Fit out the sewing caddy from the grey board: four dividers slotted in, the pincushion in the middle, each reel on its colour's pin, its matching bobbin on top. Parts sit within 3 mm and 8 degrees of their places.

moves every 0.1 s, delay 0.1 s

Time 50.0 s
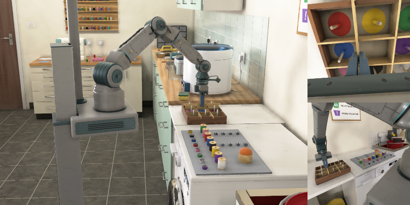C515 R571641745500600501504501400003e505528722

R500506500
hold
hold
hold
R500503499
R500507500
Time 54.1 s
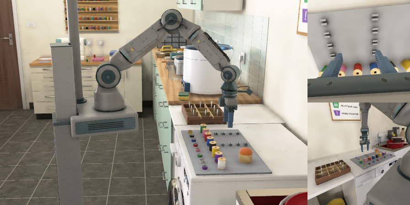C515 R587631633500600501504501400071e524518667

R508500443
R508500443
R508500442
R508500442
R508501445
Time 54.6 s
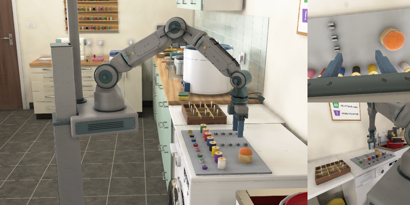C515 R591631603500600501503501400071e528526649

R507503450
R505507462
R504509475
R502506489
R501502496
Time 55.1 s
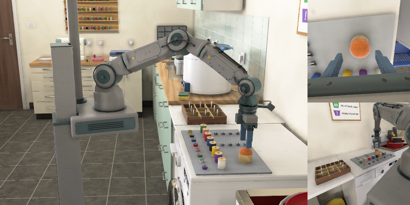C515 R594634583500600501503501400071e531537634

hold
R500500500
R500501500
R501506501
R501512501
R501517500
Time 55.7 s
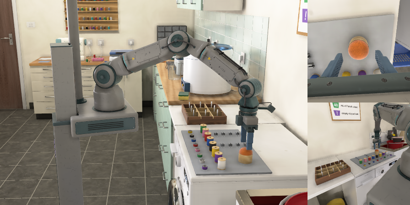C515 R594635583500600500503500400071e531539633

R500518500
R500517500
R500512500
R500507500
hold
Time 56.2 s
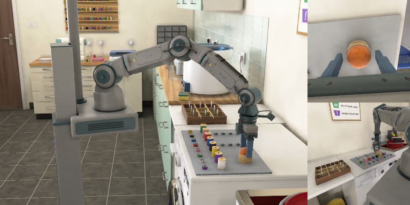C515 R594643583500600500503500400071e533543632

hold
R500499500500499500460
R500500500500499500460
R500500500500500500460
R500500500500500500490
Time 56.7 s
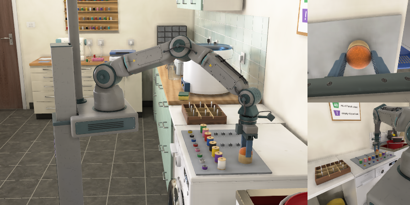C515 R594644583500600501503500400052e533544632

R500500500500500500490
R500500500500500500490
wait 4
R500489500e499495505
R500477501
R499463505
R498457512
R496460526
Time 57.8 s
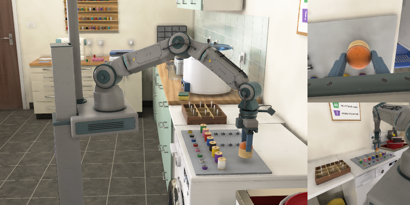C515 R594635583501600500503500400052e532539634

R494471539
R493484549
R492494553
R491499555
R491500556
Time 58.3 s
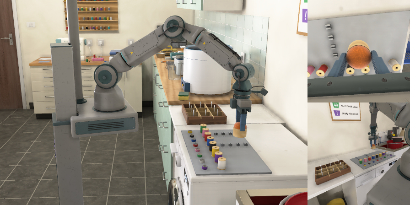C515 R591623606500600500503500400052e525521651

R492500556e491484535
R492500556
R492500555
R491500555
R492500555
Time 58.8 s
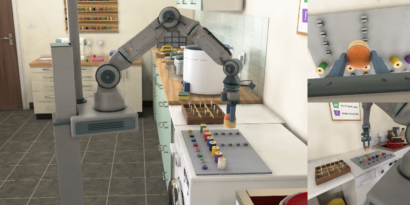C515 R587623635500600500504500400052e520513668

R493500556
R492500556
R492500555
R492499555e488496529
R492500555e488498529
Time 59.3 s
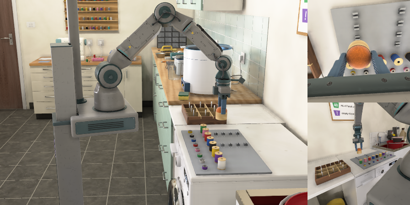C515 R583623661500600500503500400052e515510679

R492500556e488499528
R492500555
R492500555
R492500555
R492500555
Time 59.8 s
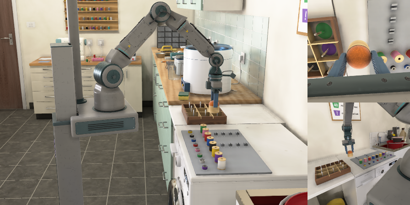C515 R579623690500600500503500400052e509510694

R492500555
R492500555
R493500555
R493501553
R493504548e493512525
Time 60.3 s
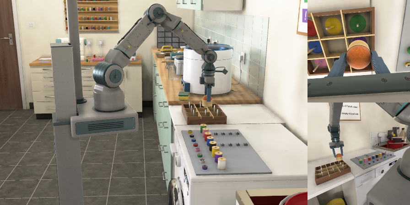C515 R574623719500600500503500400052e504512706

R495508536
R497509523
R499506510
R499502503
hold
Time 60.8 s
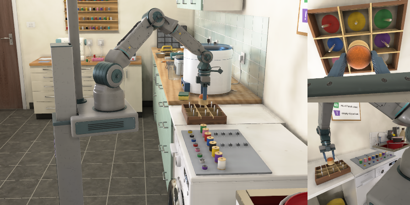C515 R572626735500600500503500400052e502517715

hold
R500506499
R500514499
R500522500
R500526500
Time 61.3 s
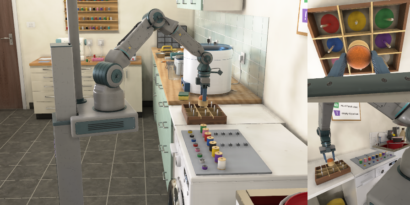C515 R572629735500600500504500400052e503518715

R500527500
R500524500
R500518500
R500512499
R500506499
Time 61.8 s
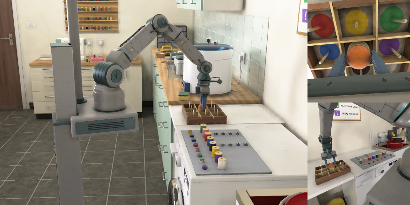C515 R572641736500600500503500400052e508525717

R500502500
hold
hold
R500502500500500500510
R500502500500500500506
hold
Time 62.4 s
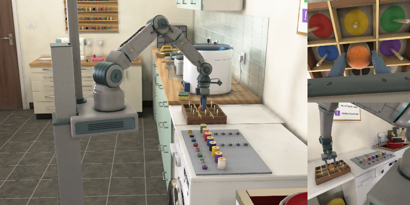C515 R572643735500600500503500400060e508526717

hold
hold
hold
R500491500
R500481498
R499471491
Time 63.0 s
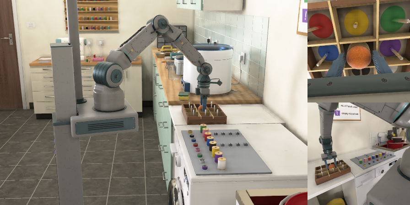C515 R572642735500600500503500400058e508525717

R497470480
R496479465
R494492452500500500486
R493499445
R493500445e502486477
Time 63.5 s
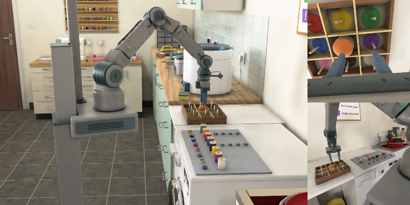C515 R570631722500600501504501400045e504514709

R493500446
R493500446
R493500445
R493499445
R492500446
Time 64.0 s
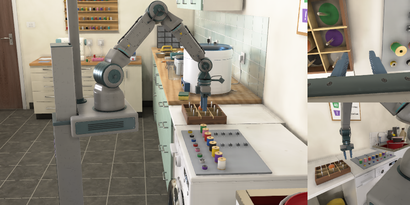C515 R567631694500600501504501400044e506508695

R493501448
R494507454
R496512463
R497517479
R499517493
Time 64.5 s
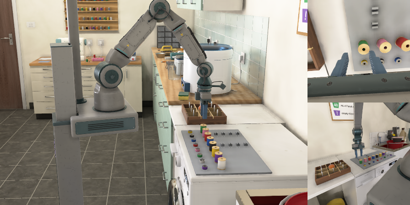C515 R564633669500600501504501400044e510506682

R499511500
hold
hold
hold
R501509500
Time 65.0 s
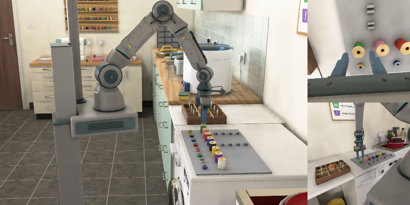C515 R563638667500600500504500400044e512508681

R500518500
R500521500
R501517500
R500510500
hold
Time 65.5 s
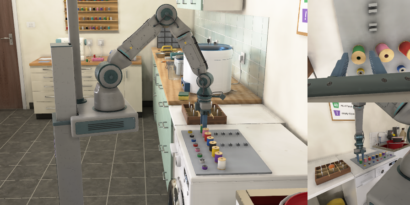C515 R564645667500600500504500400044e517512680

hold
R500500500500500500460
R500500500500500500460
R500500500500500500461
hold
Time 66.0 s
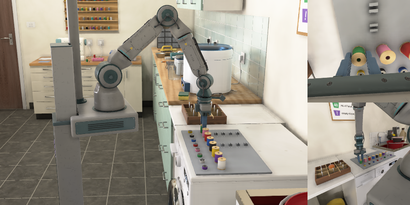C515 R564646667500600501504501400030e518513680

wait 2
R500490500
R500480500e487489506
R501467503
R503460508
R510461519
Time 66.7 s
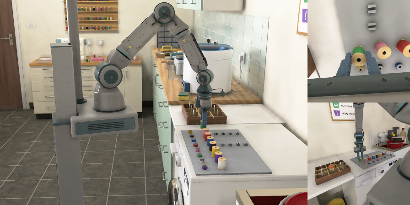C515 R564639668500600501504501400030e513509682

R516469529
R521482539
R523492544
R524499546
R525500547
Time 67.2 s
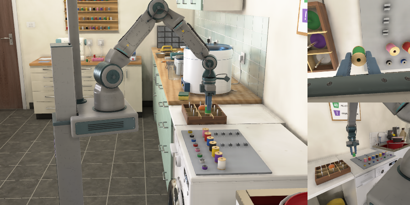C515 R572625683500600500504500400030e507506690

R525500546
R525501545
R523503543
R521504540
R516506530
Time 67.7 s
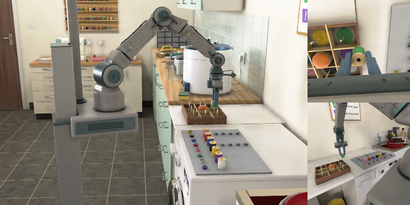C515 R584626707500600500504500400030e512516701

R510508519
R504507508
hold
hold
hold
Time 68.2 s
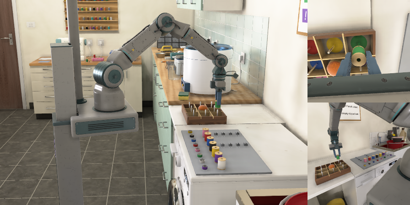C515 R589629716500600500504500400030e515523705

R500503500
R500507500
R500511500
R500513500
R500519499
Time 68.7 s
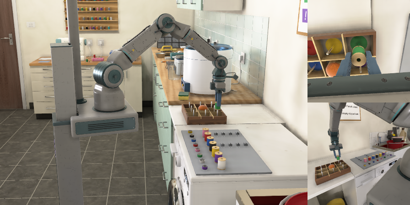C515 R589631716500600501503501400030e516524705

R500525499
R500526500e507515506
R500522500
R500516500
R500511499
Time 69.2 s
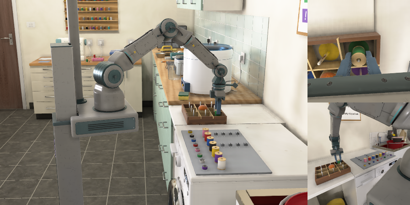C515 R589643716500600501503501400030e520531707

R500506500
hold
hold
R500502500500500500510
hold
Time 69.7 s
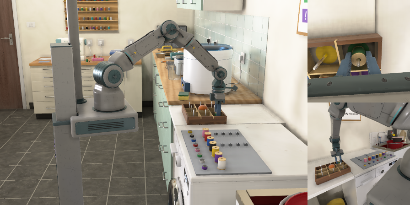C515 R589645716500600501503501400030e520532707

hold
R500499500
hold
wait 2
R500490500
R499480499
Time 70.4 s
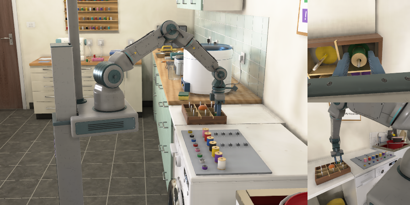C515 R589645716500600501503501400040e520531707

R497468493
R494464485
R489472471
R483486459500500501504
R481496452
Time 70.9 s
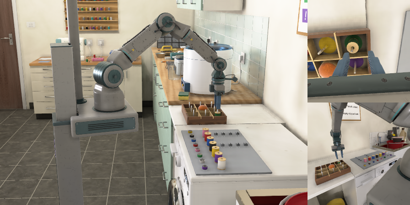C515 R587632710501600501504501400040e515521703

R481499451
R480500450
R480500450
R480500450
R480500451e496488478
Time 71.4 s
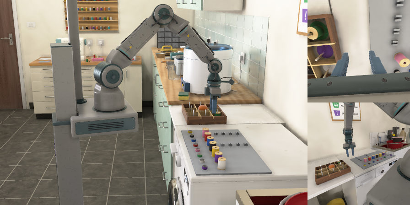C515 R576631682500600501504501400044e512510687

R480500452e497490479
R481502453
R482507457
R485513463
R490516475
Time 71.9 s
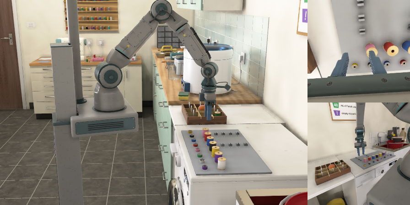C515 R567632660500600501504501400044e512507678

R495516487
R498510496
hold
hold
hold
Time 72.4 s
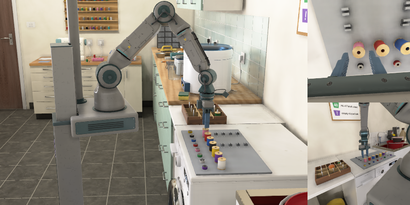C515 R564638653500600500504500400044e515509673

R500509500
R500517500
R500521500
R501517500
R500510499
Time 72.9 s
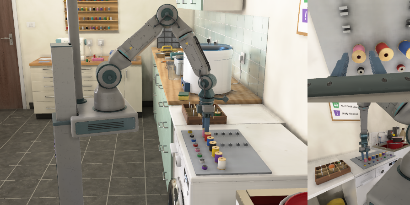C515 R564644653500600500504500400044e518512673

R500504500
hold
hold
R500499500500500500460
R500499500500500500460
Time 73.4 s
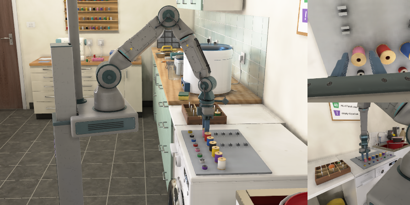C515 R564646653500600501504501400030e520513672

R500500500500500500470
hold
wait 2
R500488500
R500475501
R499461506
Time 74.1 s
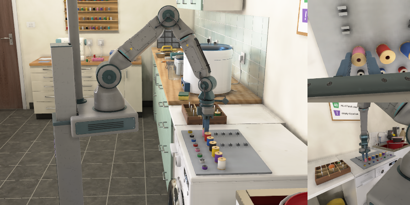C515 R564645653500600501504501400030e519513672

R498456514
R497462529
R496474543
R496487553
R495496558e486498530
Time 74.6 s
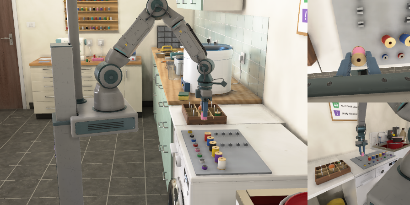C515 R563626664500600500504500400030e506502679

R495500559e488501531
R495500559
R495500558
R495500558
R495500558
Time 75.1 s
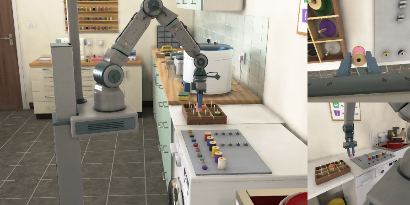C515 R560625694500600500504500400030e499502694

R495500559
R495500558
R495500558
R495500559
R494501558e491515529
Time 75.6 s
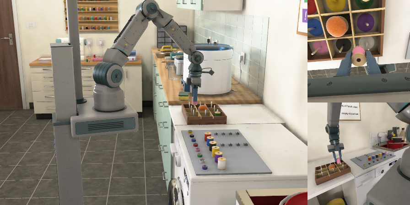C515 R557625728500600500504500400030e494508711

R495502556
R496504552
R497507539
R498509525
R499506512
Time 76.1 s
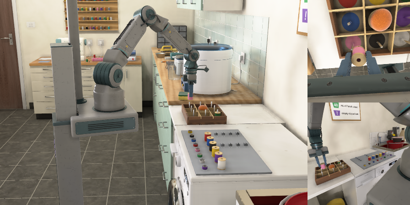C515 R555627752499600500504500400030e492515721

hold
R500500500
hold
hold
R500503500
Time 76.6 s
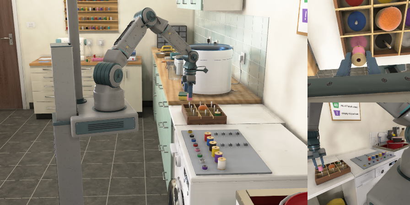C515 R555629755499600500504500400030e492516723

R500507500
R500511500
R500514500
R499520499
R500524499
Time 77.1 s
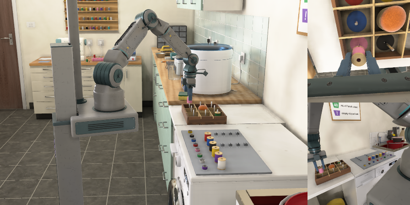C515 R555634755499600500504500400030e493519724

R500525500
R500522501
R500517500
R501511499
R500505499
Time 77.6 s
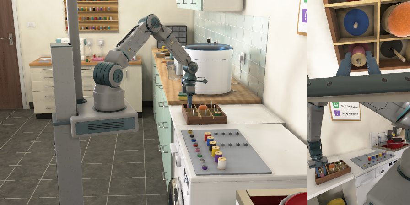C515 R555645755499600500503500400030e497525726

hold
hold
R499501500500500500510
hold
hold
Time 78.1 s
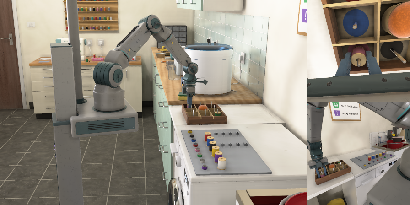C515 R555645755500600501503501400040e498525726

hold
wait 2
R500490500
R500478498
R501467491
R502464481
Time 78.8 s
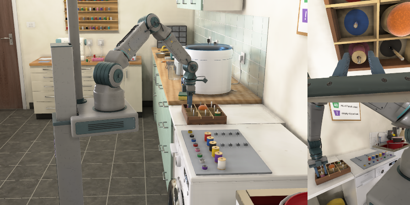C515 R555642755500600501504501400040e496523725

R503474466
R503487453500500500504e500481479
R504497446
R505499445
R504500445
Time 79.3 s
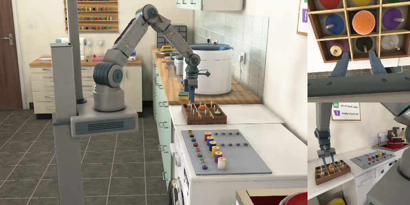C515 R556631736500600501504501400044e495512715

R504500445
R504500446
R505500445
R505500445
R504500445
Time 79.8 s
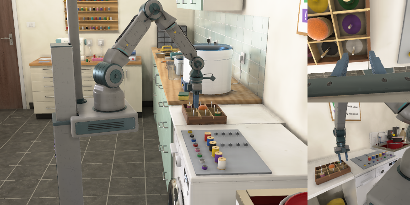C515 R559631708500600501504501400044e500506701

R504499446
R504499446
R504500446
R505500446e510500477
R505500446
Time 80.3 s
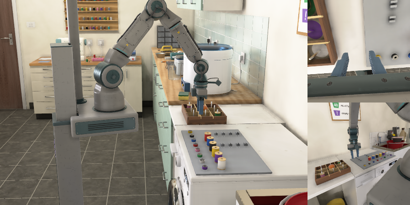C515 R561631680500600501504501400044e505504686

R505500446
R504500446
R504502447
R504507452
R504512458
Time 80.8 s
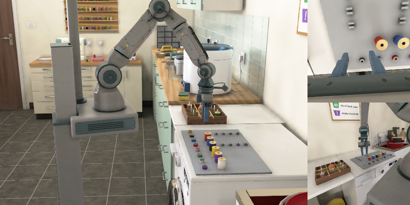C515 R564631649500600501504501400044e512505670

R503515471
R501516485
R500510495
R500504499
hold
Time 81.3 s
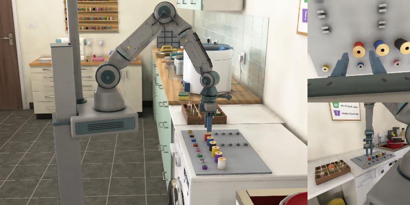C515 R565638638500600501504501400044e516509664

hold
R500509501
R500517500
R500521500
R501518499
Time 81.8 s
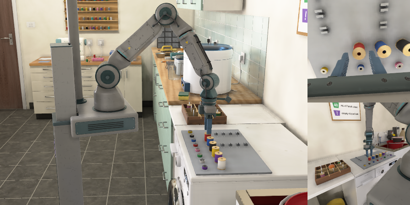C515 R565641639500600501504501400044e518511663

R500510500
R500504500
hold
hold
R500499500500500500460
